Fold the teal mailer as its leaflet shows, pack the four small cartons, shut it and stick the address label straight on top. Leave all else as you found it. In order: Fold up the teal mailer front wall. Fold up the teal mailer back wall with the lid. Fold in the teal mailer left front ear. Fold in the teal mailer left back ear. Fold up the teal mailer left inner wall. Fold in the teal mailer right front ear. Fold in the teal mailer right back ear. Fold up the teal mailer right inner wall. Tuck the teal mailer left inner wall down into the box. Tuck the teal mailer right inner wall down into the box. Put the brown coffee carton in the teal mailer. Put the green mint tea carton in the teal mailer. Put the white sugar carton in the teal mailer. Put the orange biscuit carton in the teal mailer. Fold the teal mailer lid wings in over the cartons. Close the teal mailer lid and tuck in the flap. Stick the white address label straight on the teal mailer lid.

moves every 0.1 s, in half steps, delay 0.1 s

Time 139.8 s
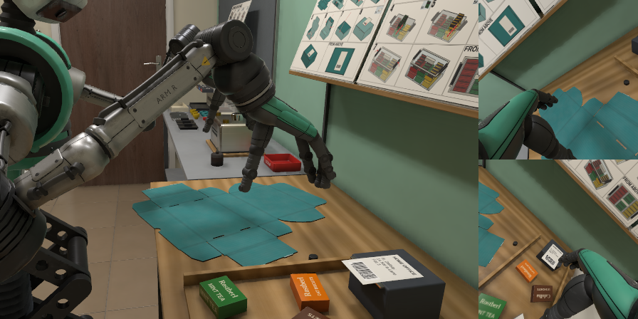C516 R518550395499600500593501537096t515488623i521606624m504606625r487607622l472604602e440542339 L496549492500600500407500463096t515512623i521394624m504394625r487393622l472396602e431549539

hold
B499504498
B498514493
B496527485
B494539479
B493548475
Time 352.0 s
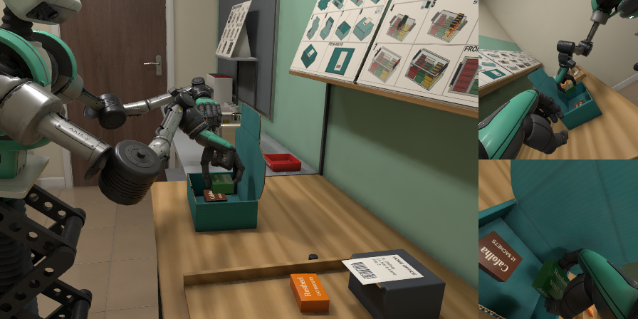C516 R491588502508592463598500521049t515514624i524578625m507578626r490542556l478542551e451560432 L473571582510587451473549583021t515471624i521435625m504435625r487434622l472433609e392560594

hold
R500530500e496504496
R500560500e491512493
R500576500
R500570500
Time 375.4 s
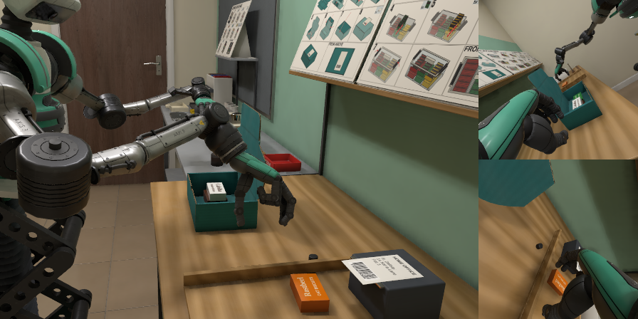C516 R517585437504593462599501513070t515504624i523590625m506590625r490540566l478539560e438545384 L473571582510587451473549583021t515471624i521435625m504435625r487434622l472433609e392560594

R572554416500502498500e496498498
R561572429
R535556458
hold
R500504502
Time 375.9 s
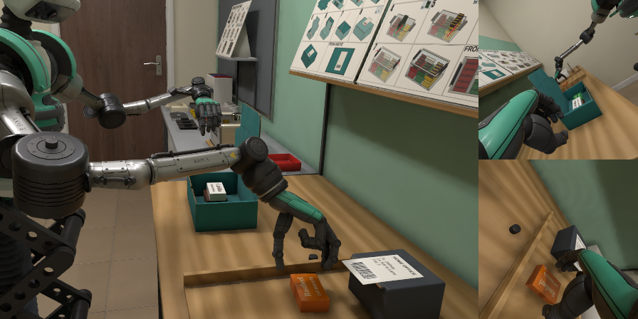C516 R533597418503593462599501512070t515504624i523590625m506590625r490540566l478539560e437545384 L473571582510587452473549583021t515471624i521435625m504435625r487434622l472433609e392560594

hold
R500504500
R502522498500502500500
R502544496
R505548495
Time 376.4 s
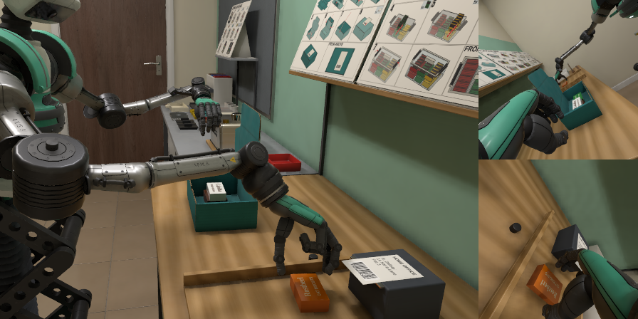C516 R533600417504593462599501512070t515504624i523590625m506590625r490540566l478539560e437546384 L473571582510587451473549583021t515471624i521435625m504435625r487434622l472433609e392559594

R505538491
R505520493
hold
hold
hold
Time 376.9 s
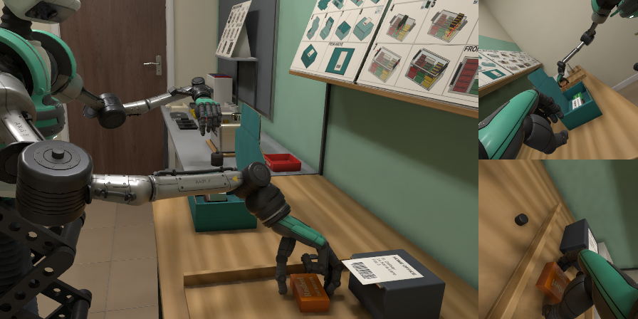C516 R534608416504593462599501511070t515504624i523589625m506590625r490540566l478539560e437548385 L473571582510587452473549583021t515471624i521435625m504435625r487434622l472433609e392560594

hold
hold
R498500500
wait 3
Rt500505500i500495500m500495500
hold
Rt500505500i500495500m500495500
Rt500505500i500495500m500495500
Rt500505500i500495500m500495500
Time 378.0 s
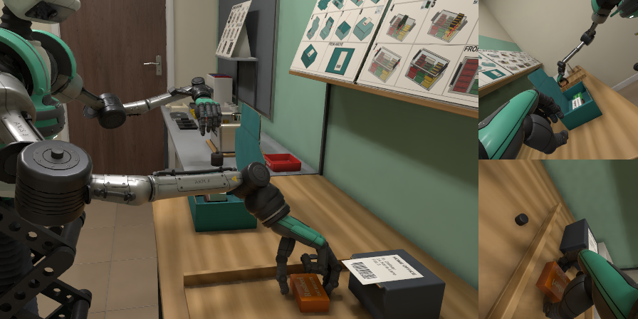C516 R534608416504593462599501511062t515509624i523586625m506585625r490540566l478539560e437548385 L473571582510587451473549583021t515471624i521435625m504435625r487434622l472433609e392560594

Ri500495500m500495500
Rt500504500i500495500m500499500
Rt500504500i501495500m500501500
Rt500504500i501495500
Rt500504500i500495500
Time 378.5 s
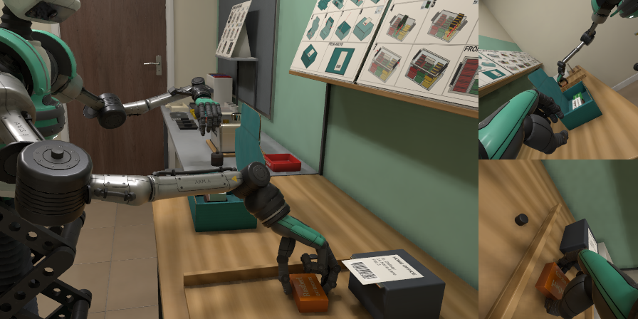C516 R534608416504593462599501511051t515515624i523581625m506581625r490540566l478539560e437548385 L473571582510587451473549583021t515471624i521435625m504435625r487434622l472433609e392560594

Rt500504500i500495500
Rt500499500i500499500
Rt500508499i500496500m500495500r500500499l501500499
Rt501517497i499491499m500491498r500500497l501500497
Rt502523495i499488498m500489497
Ri499487498r500500497l501500497
Rt501522495i499486498m499489498r500500497l501500497
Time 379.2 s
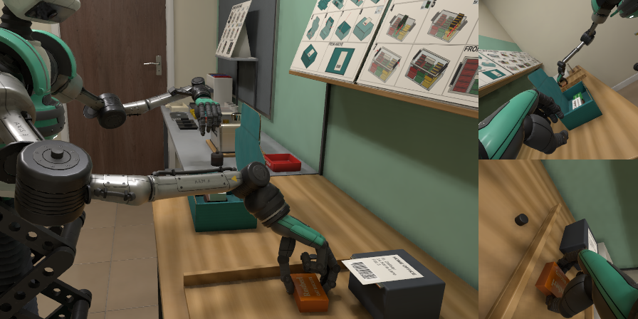C516 R534608416504593462599500511045t515519624i523579625m506579625r490540563l479539557e437548385 L473571582510587451473549583021t515471624i521435625m504435625r487434622l472433609e392560594

hold
Rr500500497l500500498
Rr500501497l500500498
hold
Rr500501498l500501498
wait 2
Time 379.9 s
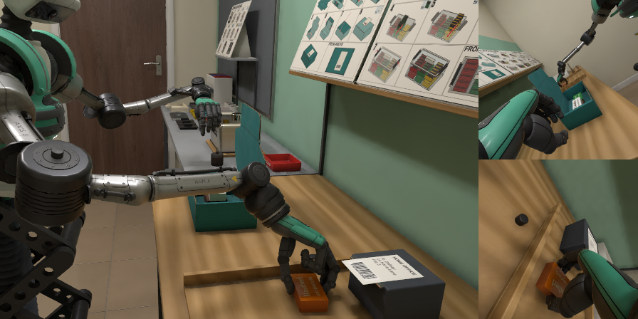C516 R534608416504593462599500511044t515520624i523579625m506579625r490541558l479540552e437548385 L473571582510587451473549583021t515471624i521435625m504435625r487434622l472433609e392560594

Rr500501499l500501499
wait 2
R496480500r500501499l500501499
R492458503
R482428514
R471412527
R461410540
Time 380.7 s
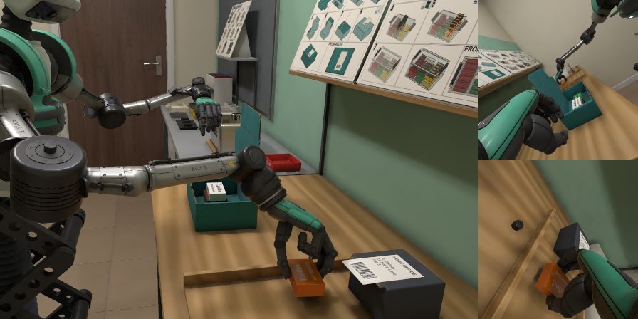C516 R532598417504593462599500511044t515519624i523578625m506579625r490542556l478542551e436546383 L473571582510587451473549583021t515471624i521435625m504435625r487434622l472433609e392560594

R451424553500498500500
R442450568e504488498
R436474579500498502500e509498507
R434492585500496502500
R433498587
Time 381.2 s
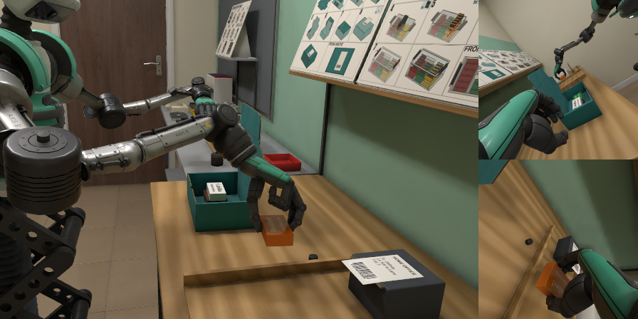C516 R518584433505593462599500513044t515519624i523578625m506579625r490542556l478542551e436542381 L473571582510587451473549583021t515471624i521435625m504435625r487434622l472433609e392560594

R431500587500496500500
R433500587
R437502589500496502500
R445502592e534526556
R456502598500496502500e538526569
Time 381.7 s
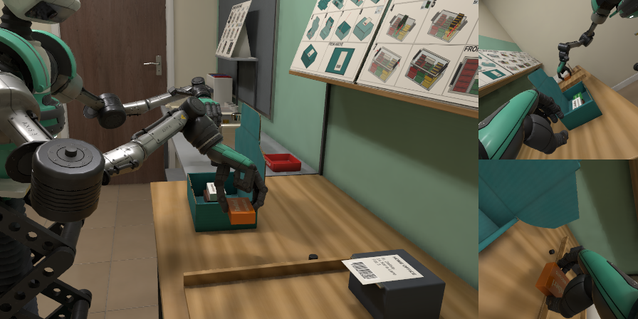C516 R501584456506593463599500516044t515519624i523578625m506579625r490542556l478542551e441549389 L473571582510587452473549583021t515471624i521435625m504435625r487434622l472433609e392560594

R466502603e539526581
R473502606500496500500e536524589
R479502606e531518594
R482504605500496500500e525516596
R482506605500496500500e521510597
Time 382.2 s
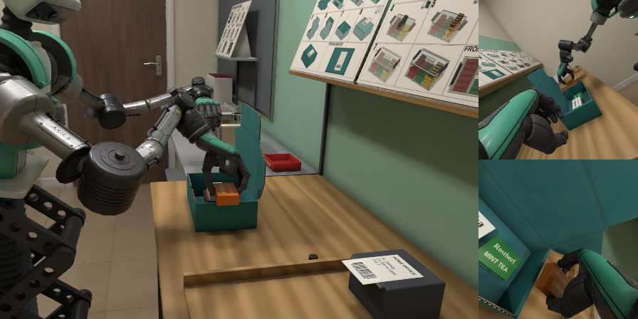C516 R493585482507593463598500519044t515519624i523578625m506579625r490542556l478542551e450555410 L473571582510587452473549583021t515471624i521435625m504435625r487434622l472433609e392560594

R486514605e515508596
R490516598
R495512562500498500500
R497504524
hold
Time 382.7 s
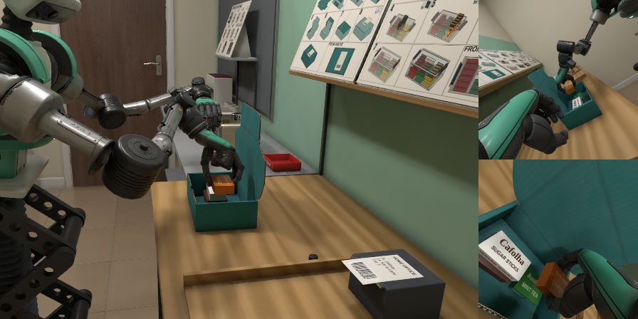C516 R490588504507592462598501521044t515519624i523578625m506579625r490542556l478542551e453557432 L473571582510587451473549583021t515471624i521435625m504435625r487434622l472433609e392560594

hold
hold
hold
R500534498
R500566496
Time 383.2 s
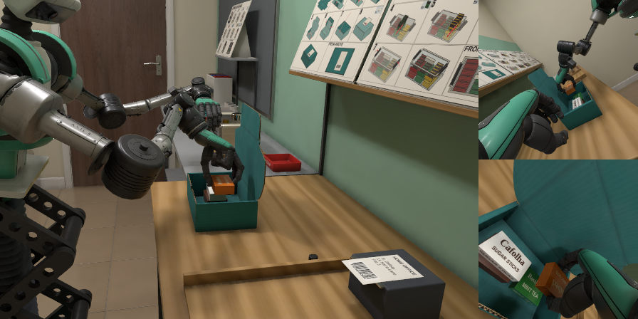C516 R490588504508593463598500521044t515519624i523578625m506579625r490542556l478542551e453557432 L473571582510587451473549583021t515471624i521435625m504435625r487434622l472433609e392560594

R500570496
R502550498
R500534500
R500522500
R498510500
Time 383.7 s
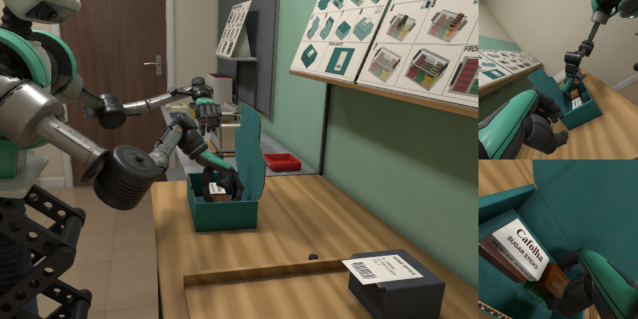C516 R490602503507592463598501521044t515519624i523578625m506579625r490542556l478542551e450562431 L473571582510587451473549583021t515471624i521435625m504435625r487434622l472433609e392560594

R498506500
R498506500500500500500
hold
Rt501517497i500490499m500492499r500501500
Rt501506500i500497500m500497500
Rt500499500i500501500m500501500r500499500
Rt500499500i500501500m500501500r500499500
Rt500499500i500502500m500502500
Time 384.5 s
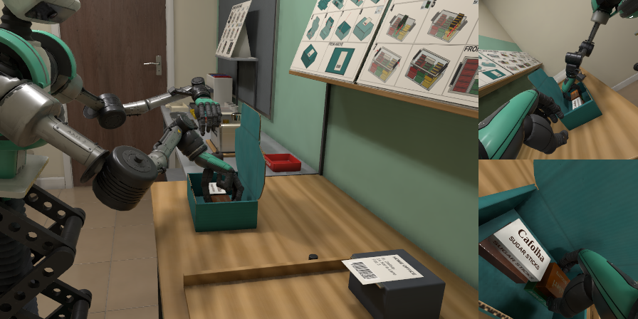C516 R490602503508593463598500521046t514518625i523579625m506579625r490543556l478542551e449562431 L473571582510587451473549583021t515471624i521435625m504435625r487434622l472433609e392560594

R500502498t501498500i500502500m500502500
Rt501493500i500505500m500505500r500500501l500499501
Rt501493500r500498503
Ri500502500m501502500r500499506l501498505
Ri500499500m501499500r500499504l501499504
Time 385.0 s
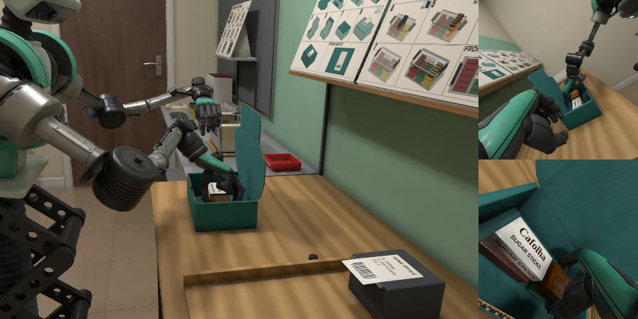C516 R490603503508593463598500521057t514512624i523584625m506585625r491541557l478541551e449562431 L473571582510587451473549583021t515471624i521435625m504435625r487434622l472433609e392560594

R500494500r500500503l501498504
R500474500m500499500r500500502l501498503
R498450500e514480500
R498436500r499500502l500500502
R500434498500498500500r499500502
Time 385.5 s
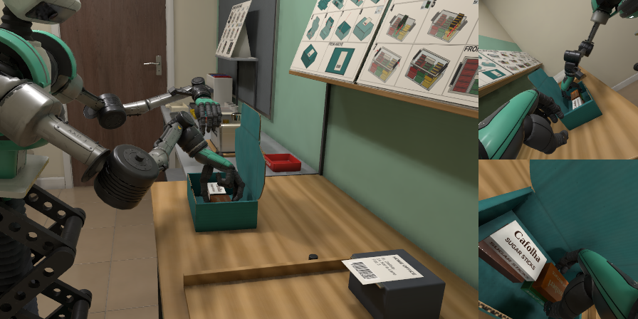C516 R490598503508593463598500521059t515510624i523583625m506584625r491540563l479538557e450561431 L473571582510587451473549583021t515471624i521435625m504435625r487434622l472433609e392560594

R501434492504488502500
R500438482509478505500r500500502l500501501
R500448464513470510500
R502460448515468510500
R503472438515466510500l500500501
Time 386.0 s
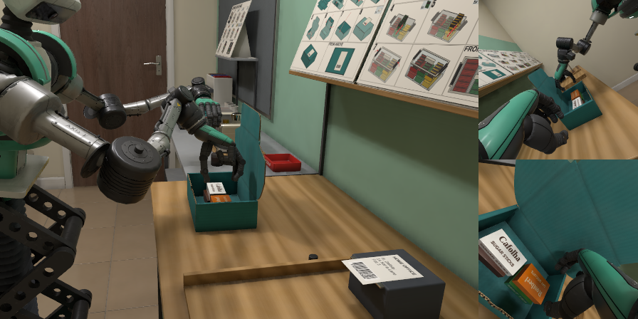C516 R491583500509595469594502534059t515510624i523583625m506584625r490540565l479539559e453556423 L473571582510587451473549583021t515471624i521435625m504435625r487434622l472433609e392560594

R502480434515464510500e471482392
R502484434515464510500
R502484432517466510500
R504484432517466510500
R504482436515468508500
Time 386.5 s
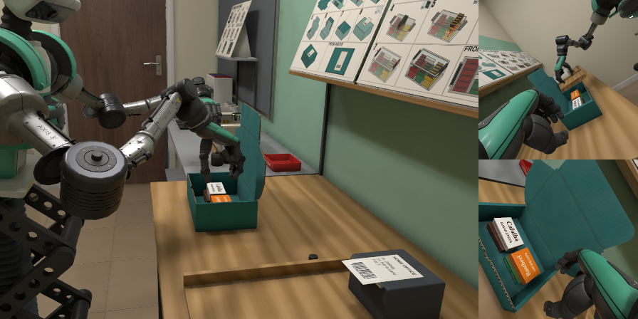C516 R491578484509599485579502562059t515510624i523583625m506584625r490540566l478539560e445552397 L473571582510587451473549583021t515471624i521435625m504435625r487434622l472433609e392560594

R503488460509480505500
R502496484504492502500
hold
hold
hold
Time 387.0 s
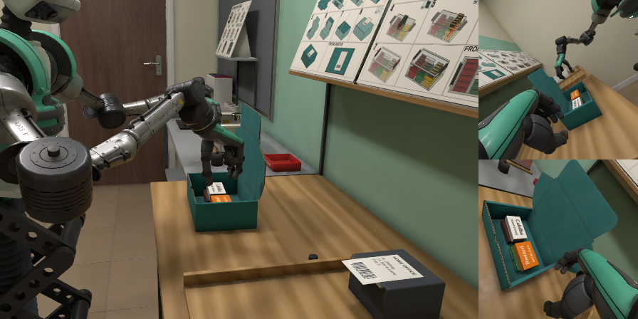C516 R492575476507600493568500573059t515510624i523583625m506584625r490540566l478539560e438547386 L473571582510587451473549583021t515471624i521435625m504435625r487434622l472433609e392560594

Rt500498500i500503500m500501500r500500501
Rt500491501i499511501m499507501r500499514l501499504
Rt500484500i498515501m499515501r498511539l501500525
Rt501481499i498518499m498519500r495545554l497523546
Rt501486498m498516499r497561541l492558540
Ri499506498r499551518l492563518
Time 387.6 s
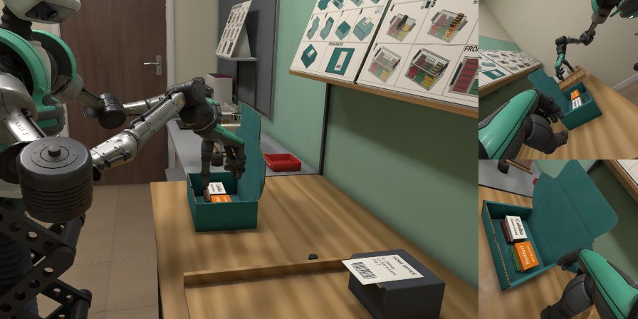C516 R492575476506600493568501573089t515495625i522600626m505597627r488550605l479539585e438547386 L473571582510587451473549583021t515471624i521435625m504435625r487434622l472433609e392560594

Rt500498499r502529500l496540499
Ri500503499r501512498l500518494
Rt499502501i500498501m500497500r500500499l501486504 Lt500498500i500501500m500502500r500504500l500503500
R501496492t500507502i500495501m500495500l501483505 L504500496t500496500i500503500m500505500r500506500l500505500
R504492482t500510502i500495501l500501500 L509500495500502500500t500496500
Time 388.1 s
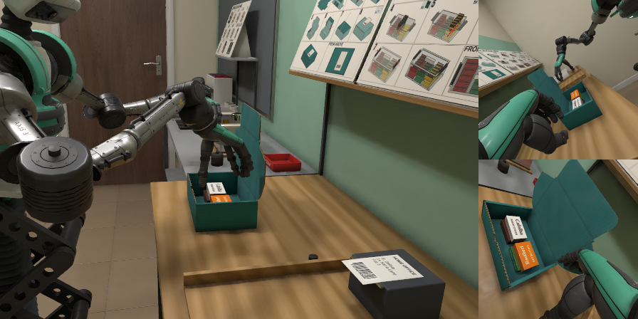C516 R492575476506600493568501573096t515488623i521605625m504606625r487604622l472599605e438547386 L473571582510587451473549583021t515471624i521436625m504436625r487435622l472433609e392560594

R505492476502496500500t500508501i500495500m500495500r500496500l500508498 L513502493t500496500i500503500m500505500r500506500l500505500
R507492477504492500500i500496500m500495500r500496500l500504500 L513502493t500496500i500504500m500505500r500506500l500505500
R505492476508488499500t500503500i500496500m500495500r500496500l500492502 L511502491502500500500t500496500m500505500r500506500l500505500
R505492476510482499500t500503500i500496500m500495500r500496500l500498501 L511500493502502498500t500496500i500504500m500505500r500506500l500505500
R505492476510480499500t500504500i500496500m500495500r500496500l500498501 L511500493t500496500i500504500m500505500l500505500
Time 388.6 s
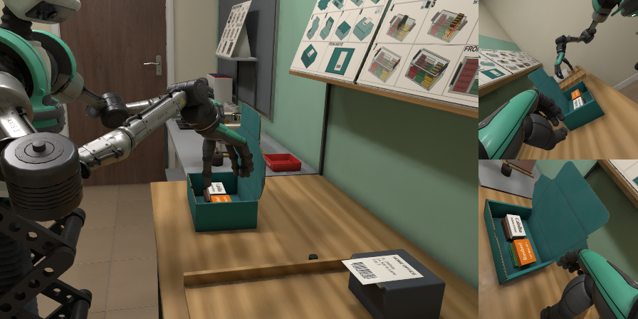C516 R493574471507600497564498577083t515498625i521596626m504598625r487597622l472592608e435545381 L476571580510587452474549583008t515465624i521441625m504443625r487445622l472441609e395559593

R507492477512478499500i500497500m500495500r500496500l500494501 L513502493t500496500i500504500m500505500l500504500
R507494477512478499500t500503500i500497500m500495500r500496500l501492501 L513502493t500496500i500504500
R507492477512480499500t500503500i500496500m500495500r500496500 L513502493t500496500i500504500
R509492477510480499500t500503500m500495500r500495500l500497500 L511502493502502498500t500496500i500504500
R511492477512480499500t500503500i500496500m500495500r500495500l500495500 L511502493t500496499i500502500m500501500
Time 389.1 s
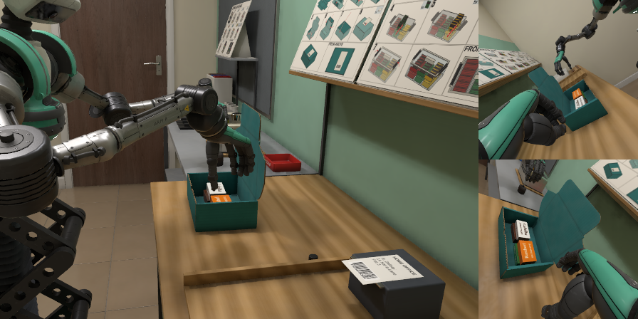C516 R495572465507599508549490587072t515503625i521590626m504590625r487591622l473584609e429541375 L479572579510587452475549584000t515459624i521446625m504450625r487449622l472447609e398558592

R513496479512480499500t500503500i500497500m500495500r500495500 L511500493t501486495i499507497m500504498
R516496482512480499500t500503500i500496500m500495500r500495500l500496500 L513500491500502500500t502483493i499508496
R518498486510478499500t500503500i500496500m500495500r500495500l500496500 L513502493t501493498i499504499m500502499
R521500490510478499500t500503500i500496500m500495500r500495500l500496500 L513502493t501498500i500502500m500501500
R523502495512478499500t500503500i500496500m500495500r500495500l500496500 L511502493t501499499
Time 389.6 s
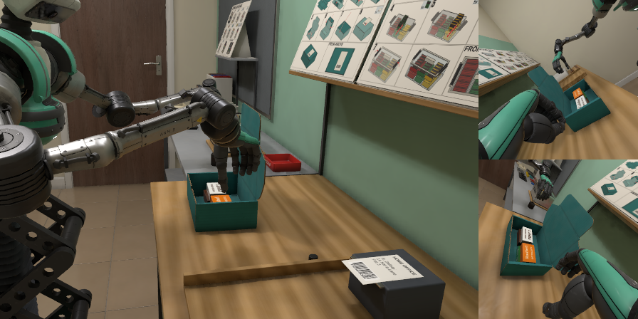C516 R498571460505598519532480593061t515508625i521585626m504583625r487583622l473578609e428541374 L482572577509588453477548584000t515456623i521447625m504450625r487449622l472447609e401557590

R523502497512480499500t500503500i500496500m500495500r500495500l500496500 L511502493502502498500t501497499i500503499
R522504499510480497500t500504500i500496500m500495500r500495500l500496500 L513500493t500497499
R522506503510480497500t500504500i500495500m500495500r500495500l500496500e525516527 L513500493m500500499
R522508505510478499500t500504500i500495500m500495500r500495500l500495500 L511502493
R522506505510478499500t500505500i500494500m500495500r500495500l500495500 L511502493t501496499
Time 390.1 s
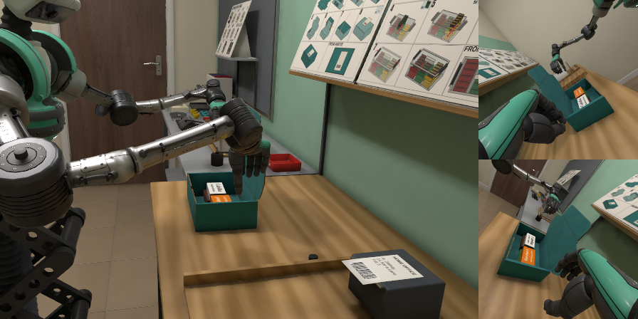C516 R504572460502595530514470594049t515512625i521578626m504575625r487575622l473572609e433547380 L486573575510588453478548585000t515458624i521447626m504450625r487449622l472447609e404555589

R522506505510480499500t500505500i500494500m500495500r500494500l500495500 L513500493500502498500
R523506507510480499500t500506500i500494500m500495500r500494500l500495500 L513502493
R521506507510480499500t500506500i500494500m500495500r500494500l500495500 L511502493
R521508507510480499500t500506500i500494500m500495500r500494500l500495500 L511502493
R521506507512480497500t500506500i500494500m500495500r500494500l500495500 L511500493502502500500
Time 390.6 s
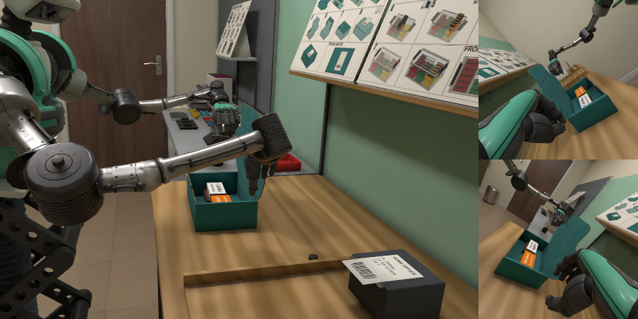C516 R510573462496592539496461592034t515520625i521569626m504567625r487567622l472564609e441551390 L489574574510588453479548585000t515457624i521447626m504450625r487449622l472447609e407554587

R521506507510480497500t500506500i500494500m500495500r500494500l500494500 L511500493
R521506507508484499500t500506500i500494500m500495500r500494500l500494500 L513500493
R521506507504490500500t499507500i500493500m500495500r500494500l500494500 L513502493500500498500
R521506509502494500500t499507500i500493500m500495500r500494500 L511502493500502498500
R519506508t500507500i500493500m500494500r500494500 L511502493
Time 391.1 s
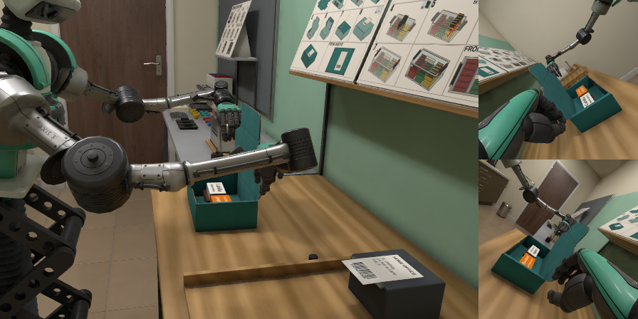C516 R515575464490589545482454587016t515529625i521560626m504560626r487558622l472555609e448550402 L492574572510588454480547586000t515457624i521447626m504450625r487449622l472447609e410552585

R511502505t500507500i500493500m500494500r500495500 L513500493
Rt500507499i500494499m500494499 L513502491
Rt500507499 L511500491502502498500
Rm500499499 L511500493
R500500500t501508497i500495498m500499499 L511502493
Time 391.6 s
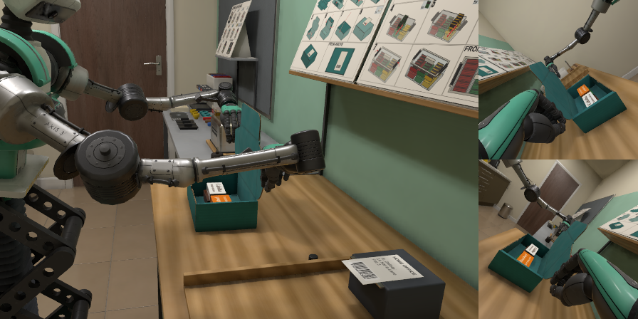C516 R518576465489589545481454586000t515539624i521551625m504551625r487551622l472553609e451549406 L495574570509588454481547586000t515457624i521447626m504450625r487449622l472447609e414549583

Rt502517493i499490496m500496498 L511500493
Rt502519492i499488495m500495498 L506500497
Rt501509497i499493498m500498500 Lt500497499
Rt501500500i500497499m500501501 L500500500
Rt501499500i500497499
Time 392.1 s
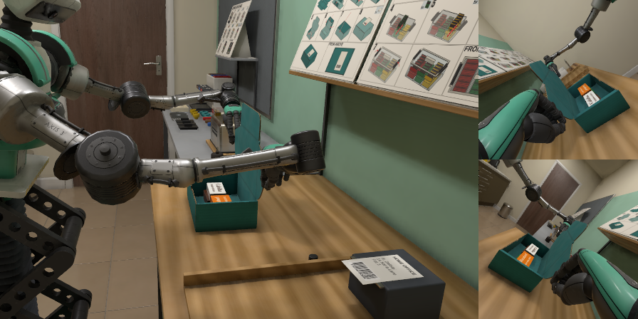C516 R518576465490589545481454587000t514543623i521551626m504549624r487551622l472553609e451549406 L497575569510589455482546587000t515457624i521447626m504450625r487449622l472447609e416547582

R500500502t501501499i501498499 L500500496
R494500515t501503499 L502500482
R488500531 L502500466
R482500530 L496500465
R478498518 L487498474
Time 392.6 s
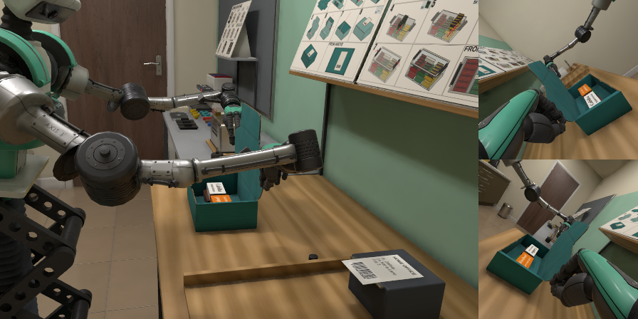C516 R517576468490589545481454587000t514539624i521548625m504550625r487551622l472553609e451550406 L498575566510589455482546587000t515457624i521447626m504450625r487449622l472447609e415550581

R475500507 L480498485
R471500503 L475500489
R472500501 L473500489t501493498i500504498m500504500r500505500l500504500e470522515
R471500503 L473500487e472520513
R473500503 L476500485e475520509
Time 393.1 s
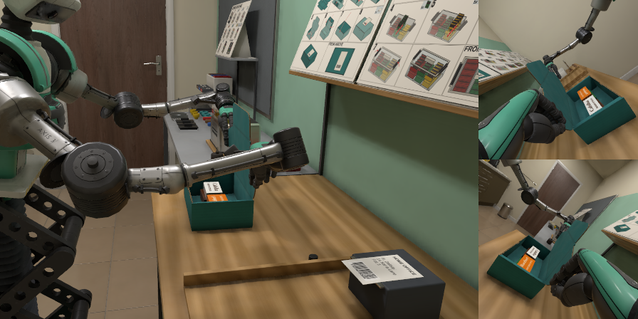C516 R511576471490589545481454587000t514539624i521548625m504550625r487551622l472553609e446553401 L493575561510589455482546587000t514457624i521447626m504450625r487449622l472447609e409557583

R473500507e483504476 L478500483
R469502508 L474502479i499505499
R464504514 L473504473
R463504522t501507498i500498499m500499500r500496500l500496500 L476504467
R466504532 L483504460
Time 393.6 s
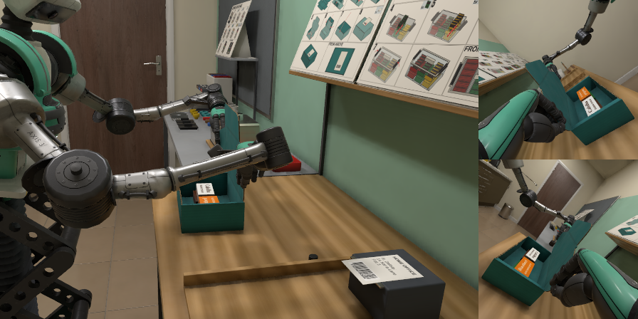C516 R503577472490589545481454587000t514538624i521547624m504549624r487551622l472553609e442555395 L487575556510589455482546587000t515457624i521448626m504455624r487454622l472451609e402563585

R473504543 L492506453t500490496m500498501
R476506550t501510497 L498504447i499505498
R480504546i499500500 L502502452t500492497i499508497m500498501
R483504542t502510498i499499500 L503500454t499494498m500497501
R491506529 L504500470t499498499i499509497m500495501r500494500l500496500
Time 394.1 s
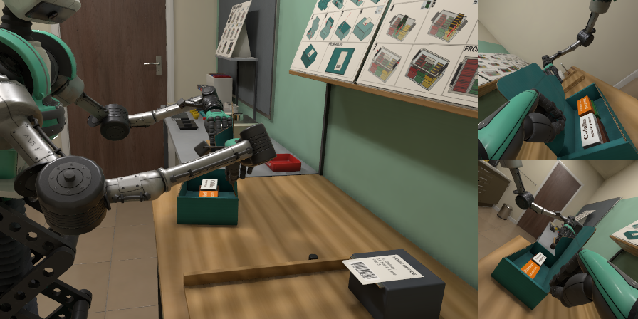C516 R497577480490588546482453586000t514538624i521546624m504548624r487547622l472549609e440557395 L484576546510588454481548586000t516452622i522444627m504457623r488456621l472451609e399567583

R496504516 Lt499498499i499508497r500494500l500496500
R499504506m501498499 Lt499496499i499509497
Lt500491497i498512496m500498501
Ri499495498 Lt500493497i498511496m500498501
Lt499503500i499506498m500496502
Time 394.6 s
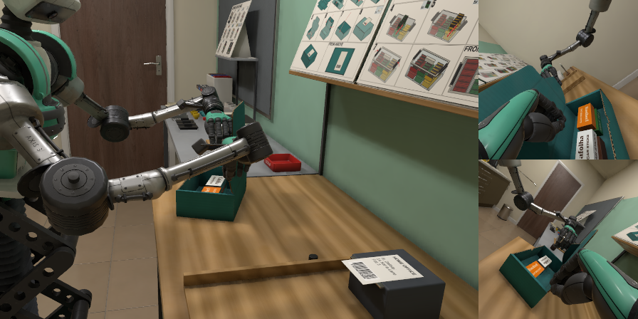C516 R496577484490588546482453586000t514540624i521549625m503551625r487547622l472549609e440558396 L484576542510588454482547586000t516451623i521444627m504455623r488449622l473448609e400568582

Li500506498
R500504498t502508497 L497498506
R498502480 L484498532496498502500m499496502
R499500462m501497499 L467498555494496501500
R497490453i500498499r500504500l501503500 L449504538492494501500
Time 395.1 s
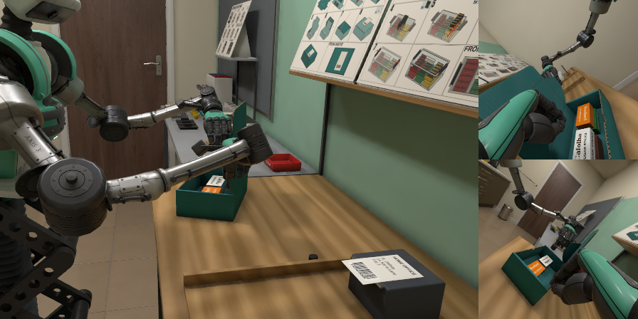C516 R496577481490588546482453586000t514542624i521548625m504550625r487547622l472549609e440558395 L483576547510588453481548585000t516453622i522444627m504455623r488449622l473447609e398568583

R493482455500506500500t502508497i500497498 L439514505492494503500i500505499
R489470471500520500500t503509497i500495498m500498499e471478452 L443530473490494503500
R487458488500532500500t503510497m500497499 L459544459490494503500i500504499
R485452504500538500500t503511496m500497498 L479560457490496503500
R486452512500540502500t503512496i499493497 L494566467492496503500
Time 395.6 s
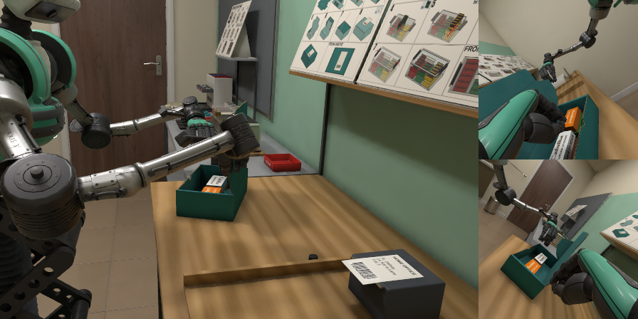C516 R494570474497588547495453588000t514543623i522550625m504550625r487551622l473552609e433554385 L470583544512584446475555580000t516454623i522445627m504453624r488449622l473447609e383575584

R488452515500540502500t502508498i499495498m500498499 L500544482t498501500
R488450515500540500500t502501500i499498499m500499500
R484450516500540500500 Lm500498501
R484452518500538500500t502501499i500498499
R483456522500538500500
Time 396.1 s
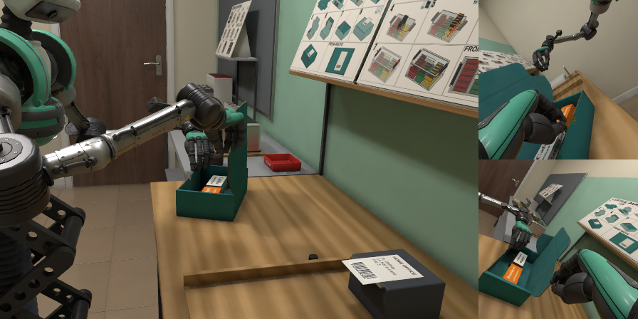C516 R491558478513589544527454585000t514542624i521551625m504550625r487551622l473552609e427544375 L470590540511582444474557578000t516454622i522445627m504453624r488449622l472447609e380578581

R484460530500540502500t501502499
R483470538500540502500
R485478545500540500500
R484488548500540500500
R486492551500540500500
